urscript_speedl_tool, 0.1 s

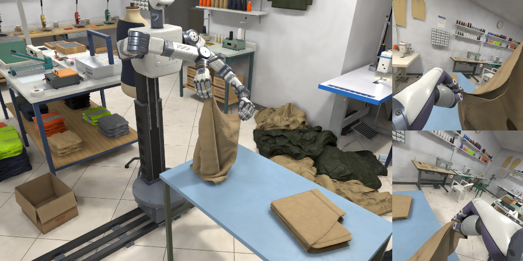R 62 538 1392, 23 93 -29, -22 -25 -94, 0, tips 16 40 126, 23 53 127, 4 48 125, -13 47 122, -28 49 110. L 242 716 1552, -46 55 -70, -62 37 69, 0, tips 16 -38 125, 22 -51 126, 6 -50 127, -13 -47 122, -28 -49 109. Base. Camera 1725, 0 46 89, 100 0 0

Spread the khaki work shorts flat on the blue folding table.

speedl(in_tool([-0.023, 0.022, -0.032, 0.03, 0.04, -0.53]), a=5) # right
rq_move(255) # right
set_thumb([0.000, 0.000, 0.000]) # right
set_index([0.000, 0.000, 0.000]) # right
set_middle([0.000, 0.000, 0.000]) # right
set_ring([0.000, 0.000, 0.000]) # right
set_little([0.000, 0.000, 0.000]) # right
speedl(in_tool([0.067, -0.026, -0.083, -0.05, -0.22, 0.04]), a=5) # left
rq_move(255) # left
set_thumb([0.000, 0.000, 0.000]) # left
set_index([0.000, 0.000, 0.000]) # left
set_middle([0.000, 0.000, 0.000]) # left
set_ring([0.000, 0.000, 0.000]) # left
set_little([0.000, 0.000, 0.000]) # left
set_base([0.000, 0.000, 0.00])
